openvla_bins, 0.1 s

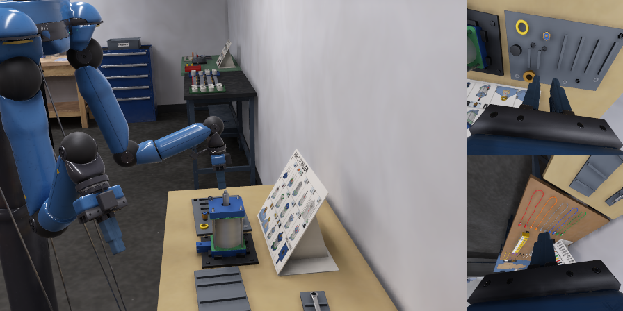R -242 192 1046, 39 92 -7, 72 -25 65, 0. L -44 107 1862, 13 95 30, -9 -29 95, 22. Base. Camera 843, -3 -95 -32

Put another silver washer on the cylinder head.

128 128 128 128 128 128 1 130 129 146 128 120 128 60 128 128 128
